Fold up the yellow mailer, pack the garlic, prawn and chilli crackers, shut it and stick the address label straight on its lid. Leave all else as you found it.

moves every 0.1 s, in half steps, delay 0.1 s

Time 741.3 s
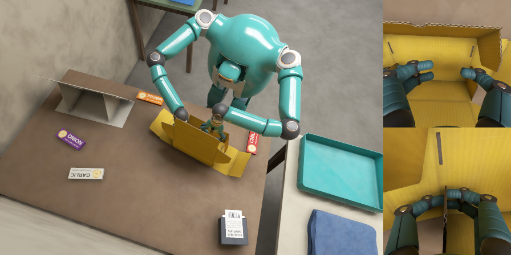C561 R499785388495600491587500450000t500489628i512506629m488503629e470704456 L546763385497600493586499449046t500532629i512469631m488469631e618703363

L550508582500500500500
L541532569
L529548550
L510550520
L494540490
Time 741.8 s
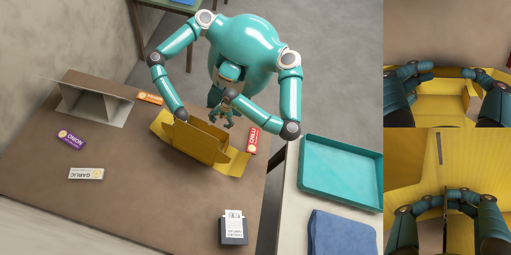C561 R499785388495600491587500450000t500489628i512506629m488503629e470704456 L557767404496599491586499449046t500532629i512469631m488469631e619707364

L484526470
L479512463
L480506465
L482504471
R501516502490498499500 L488502481
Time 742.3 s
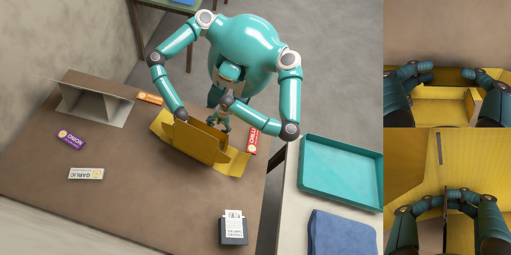C561 R499785388495600491587500450000t500489628i512506629m488503629e470704456 L554773398496600491586499449046t500532629i512469631m488469631e620709364

R502516503478496499500
R502514503473496498500
R502514503472494497500
R502516503470494498500e477512538
R504516502473496498500
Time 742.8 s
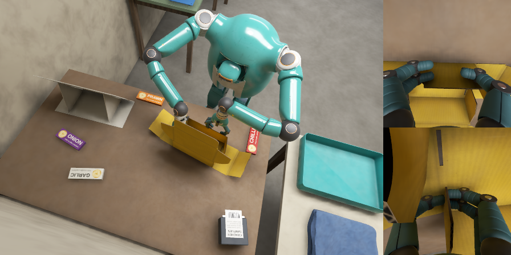C561 R499785388496596473588490453000t500489629i512506629m488504630e465704463 L553773396496600491586499449046t500532629i512469631m488469631e620709364

R503516501483496499500
R501520502
hold
hold
hold
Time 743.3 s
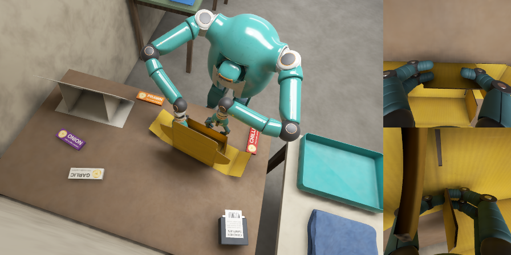C561 R500784388498593464588484455000t500488630i512506630m488504630e462704467 L553773396496600491586499448046t500532629i512469631m488469630e620709364

L519490519501500502500t500503503i500495505m500494506
L543478534502500503500t500507510i500491514m500488516
L565468516504500510500t500519515i500485514m500483515
L578462481503502517500t500524512i500477510m500477509
L585460451505504523500t500524506i500477504m500479503
